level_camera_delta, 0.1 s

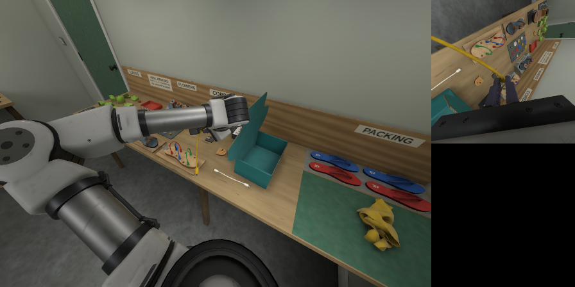R -43 331 448, -41 67 62, -56 -72 42, 11. Base. Camera 663, 0 67 74, 100 0 0

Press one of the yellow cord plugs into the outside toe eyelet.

R457514533485513523489
